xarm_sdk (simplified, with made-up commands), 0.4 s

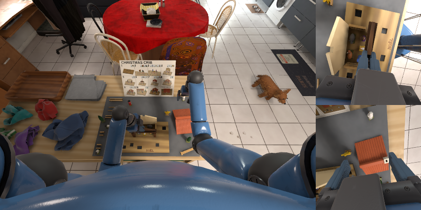R 553 -186 210, 10 0 -99, 0 -100 0, 94. L 355 95 180, 0 -34 -94, -100 1 -1, 7. Base. Head 0 60. Camera 98 0 910, 50 0 -87, 0 -100 0
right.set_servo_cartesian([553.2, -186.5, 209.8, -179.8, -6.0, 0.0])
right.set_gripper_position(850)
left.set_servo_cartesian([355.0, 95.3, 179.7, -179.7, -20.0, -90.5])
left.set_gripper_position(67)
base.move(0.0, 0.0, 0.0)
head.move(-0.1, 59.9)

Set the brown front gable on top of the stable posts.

right.set_servo_cartesian([552.9, -186.4, 210.0, -179.8, -6.0, 0.0])
left.set_servo_cartesian([352.9, 94.3, 175.9, -180.2, -19.5, -90.3])
left.set_gripper_position(0)
